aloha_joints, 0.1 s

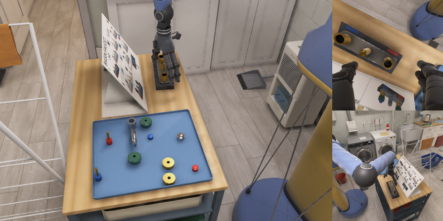R joints 104 79 -122 121 -73 -7 29, 531 -530 91, 0 0 -100, -20 98 0, 152, tips 0 -91 177, 15 88 178, -15 88 178. Torso joints 824. Camera 881 475 837, -24 -68 -69, -94 34 0
[1.812, 1.371, -2.133, 2.108, -1.268, -0.127, 0.500, 1.00, 0.000, -0.091, 0.177, 0.015, 0.088, 0.178, -0.015, 0.088, 0.178, 0.824]

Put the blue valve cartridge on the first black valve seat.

[1.833, 1.377, -2.110, 2.124, -1.305, -0.108, 0.515, 0.87, 0.000, -0.079, 0.177, 0.015, 0.076, 0.178, -0.015, 0.076, 0.178, 0.824]
